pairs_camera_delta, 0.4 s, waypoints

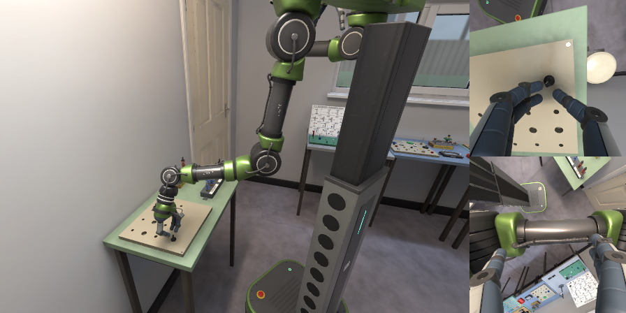R 401 -566 959, -2 90 43, -63 -34 70, 126, tips 0 -75 146, 12 74 147, -12 74 147. L -256 298 873, 4 86 52, -51 46 -73, 15, tips 0 16 146, 12 -16 147, -12 -15 147. Base. Camera 1537, 2 -90 -43

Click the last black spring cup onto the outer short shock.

L: position x=+1 y=+20 z=+10 rotation rx=-0.2 ry=+1.2 rz=+0.9 grip=-1 thumb thumb_x=+0 thumb_y=+0 thumb_z=+0 index index_x=+0 index_y=-1 index_z=+0 middle middle_x=+0 middle_y=+0 middle_z=+0 | base forward=+0 left=+0 turn_left=+0.0
